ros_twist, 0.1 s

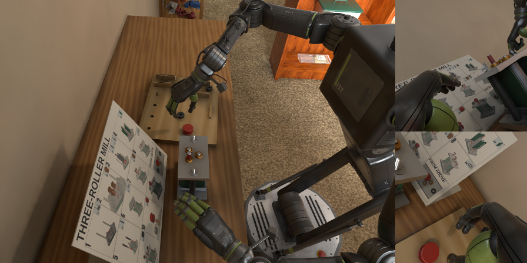R 566 -171 122, 3 -7 -100, 97 26 1, 42, tips 15 18 125, 23 75 125, 6 75 125, -10 41 66, -21 39 60. L 581 206 107, 44 -67 -60, -42 43 -80, 96, tips 15 12 123, 21 -106 124, 4 -106 125, -13 -107 122, -28 -104 102. Base. Camera 667 555 839, -14 -65 -74, -99 16 5

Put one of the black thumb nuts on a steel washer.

right_twist: {linear: {x: -0.004, y: -0.195, z: -0.093}, angular: {x: 0.14, y: 0.07, z: -0.31}}
right_gripper: {position: 0.042}
right_thumb: {thumb_x: 0.000, thumb_y: 0.000, thumb_z: 0.000}
right_index: {index_x: 0.000, index_y: 0.000, index_z: 0.000}
right_middle: {middle_x: 0.000, middle_y: 0.000, middle_z: 0.000}
right_ring: {ring_x: 0.000, ring_y: 0.000, ring_z: 0.000}
right_little: {little_x: 0.000, little_y: 0.000, little_z: 0.000}
left_twist: {linear: {x: 0.000, y: 0.000, z: 0.000}, angular: {x: 0.00, y: 0.00, z: 0.00}}
left_gripper: {position: 0.096}
left_thumb: {thumb_x: 0.000, thumb_y: 0.000, thumb_z: 0.000}
left_index: {index_x: 0.000, index_y: 0.000, index_z: 0.000}
left_middle: {middle_x: 0.000, middle_y: 0.000, middle_z: 0.000}
left_ring: {ring_x: 0.000, ring_y: 0.000, ring_z: 0.000}
left_little: {little_x: 0.000, little_y: 0.000, little_z: 0.000}
cmd_vel: {linear: {x: 0.000, y: 0.000}, angular: {z: 0.00}}
